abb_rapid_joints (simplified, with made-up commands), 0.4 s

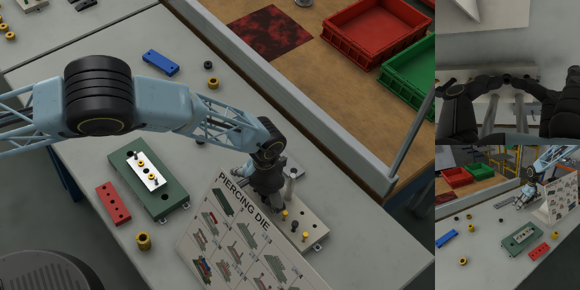R joints 29 59 21 82 -31 39 -89, 827 -225 885, 8 -4 -100, -7 100 -4, 16, tips 0 -22 157, 30 120 161, 0 17 159, -30 120 161. Torso joints 607. Base. Camera 389 -820 2118, 26 54 -80, 90 -43 0
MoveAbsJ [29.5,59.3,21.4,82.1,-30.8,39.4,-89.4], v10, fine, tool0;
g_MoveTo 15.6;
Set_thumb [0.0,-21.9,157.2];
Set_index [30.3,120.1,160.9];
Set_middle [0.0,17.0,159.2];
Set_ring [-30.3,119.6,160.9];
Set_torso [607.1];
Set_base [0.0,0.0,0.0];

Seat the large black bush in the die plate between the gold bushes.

MoveAbsJ [29.7,57.1,21.9,83.6,-30.3,40.2,-89.3], v60, fine, tool0;
g_MoveTo 0.0;
Set_thumb [0.0,-18.1,156.5];
Set_index [30.3,108.5,169.0];
Set_middle [0.0,12.3,157.5];
Set_ring [-30.3,108.7,169.2];
